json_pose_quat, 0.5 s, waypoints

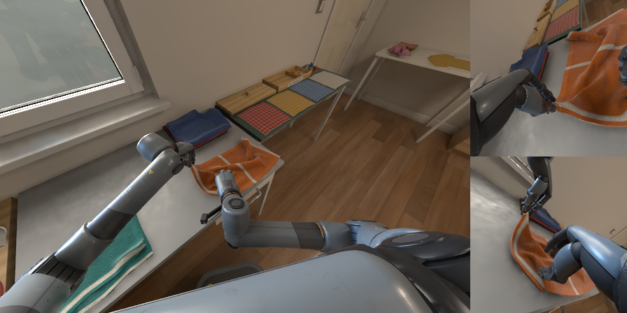R 442 -31 814, 39 0 -92, 92 1 39, 34, tips 17 21 123, 26 72 125, 6 72 124, -15 72 121. L 565 86 841, 0 0 -100, -89 45 0, 0, tips 15 -38 125, 24 -55 126, 6 -55 125, -13 -48 121. Base. Head -12 50. Camera 125 -16 1371, 63 -13 -77, -21 -98 0
{"right": {"position": [0.442, -0.031, 0.814], "rotation": [0.140, 0.688, 0.698, 0.139], "gripper": 0.034, "thumb": [0.017, 0.021, 0.123], "index": [0.026, 0.072, 0.125], "middle": [0.006, 0.072, 0.124], "ring": [-0.015, 0.072, 0.121]}, "left": {"position": [0.565, 0.086, 0.841], "rotation": [0.000, -0.522, 0.853, 0.001], "gripper": 0.000, "thumb": [0.015, -0.038, 0.125], "index": [0.024, -0.055, 0.126], "middle": [0.006, -0.055, 0.125], "ring": [-0.013, -0.048, 0.121]}, "base": [0.000, 0.000, 0.000], "head": [-0.210, 0.874]}

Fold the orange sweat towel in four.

{"right": {"position": [0.446, -0.038, 0.794], "rotation": [0.142, 0.687, 0.699, 0.141]}, "left": {"thumb": [0.019, -0.064, 0.115], "index": [0.023, -0.039, 0.120], "middle": [0.006, -0.048, 0.122]}, "head": [-0.208, 0.872]}
